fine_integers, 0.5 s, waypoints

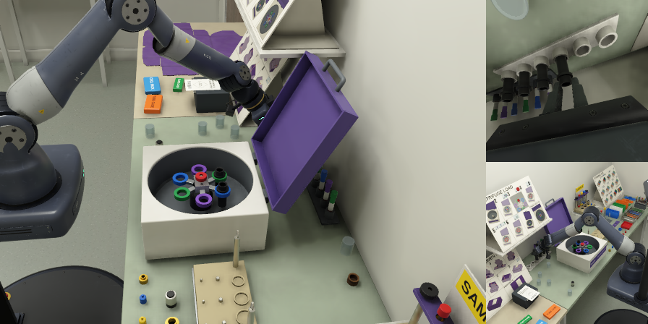R 719 162 85, 64 -8 -77, 12 99 0, 20. Base. Camera 400 -862 792, 16 78 -61, 99 -16 6
71913,16244,8513,1487,24419,-530,1978,0,0,0

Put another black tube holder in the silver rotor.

60742,11251,21768,1128,24470,-447,1390,-8,-18,1
